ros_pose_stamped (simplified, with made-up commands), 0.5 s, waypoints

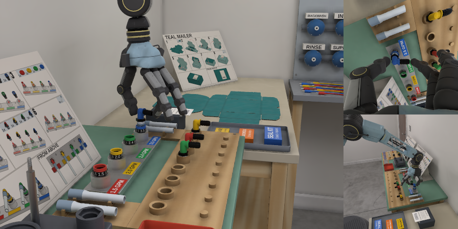R 762 -336 96, -6 5 -100, -72 69 8, 53, tips 0 -40 175, 30 99 174, 0 37 178, -30 99 174. Camera 844 692 375, -14 -95 -28, -99 15 0
pose: {position: {x: 0.7620, y: -0.3359, z: 0.0965}, orientation: {x: 0.395, y: -0.918, z: -0.033, w: 0.020}}
gripper: {position: 0.0532}
thumb: {thumb_x: 0.0000, thumb_y: -0.0397, thumb_z: 0.1755}
index: {index_x: 0.0303, index_y: 0.0994, index_z: 0.1740}
middle: {middle_x: 0.0000, middle_y: 0.0368, middle_z: 0.1779}
ring: {ring_x: -0.0303, ring_y: 0.0988, ring_z: 0.1741}

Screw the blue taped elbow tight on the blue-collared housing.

pose: {position: {x: 0.7508, y: -0.3430, z: 0.0978}, orientation: {x: 0.415, y: -0.909, z: -0.033, w: 0.021}}
gripper: {position: 0.0583}
thumb: {thumb_x: 0.0000, thumb_y: -0.0416, thumb_z: 0.1755}
index: {index_x: 0.0303, index_y: 0.1240, index_z: 0.1578}
middle: {middle_x: 0.0000, middle_y: 0.0396, middle_z: 0.1778}
ring: {ring_x: -0.0303, ring_y: 0.1230, ring_z: 0.1578}
